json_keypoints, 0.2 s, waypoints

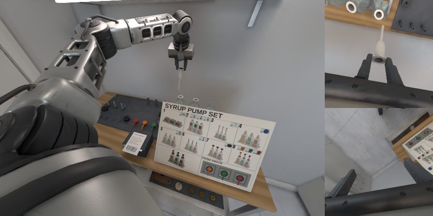R 370 -283 432, 0 0 -100, 0 100 0, 110. L 587 396 349, 40 18 -90, -40 92 0, 31. Base. Head 44 40. Camera 101 60 548, 55 54 -64, 70 -71 0
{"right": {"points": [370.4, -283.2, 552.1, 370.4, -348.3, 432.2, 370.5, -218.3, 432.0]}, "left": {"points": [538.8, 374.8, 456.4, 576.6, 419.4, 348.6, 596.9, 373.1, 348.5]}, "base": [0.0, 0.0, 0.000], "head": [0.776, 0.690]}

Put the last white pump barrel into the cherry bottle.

{"right": {"points": [370.5, -283.4, 552.2, 370.5, -348.4, 432.3, 370.6, -218.4, 432.2]}, "left": {"points": [552.9, 323.9, 461.4, 592.3, 365.2, 353.5, 609.8, 325.1, 353.4]}, "base": [0.1, 0.0, 0.000], "head": [0.773, 0.690]}
